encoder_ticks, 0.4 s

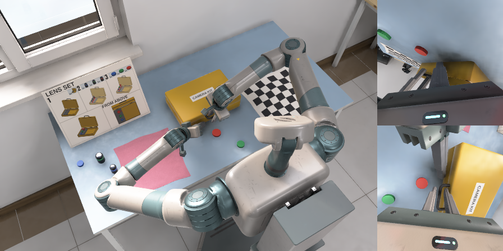R joints 92 28 -104 123 -112 80 9, 539 -80 68, 28 0 -96, 96 0 28, 24. L joints 53 39 -78 121 44 -40 54, 547 -29 30, 34 -74 -57, 61 64 -47, 0. Torso joints 649. Base. Camera -233 425 1432, 49 -24 -84, -48 -88 -3
3098,2361,863,3448,775,2960,2152,24,2649,2494,1160,3421,2547,1592,2661,0,649,0,0,2048

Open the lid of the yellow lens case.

3099,2361,864,3448,778,2961,2152,0,2655,2491,1159,3411,2555,1596,2655,0,649,0,0,2048
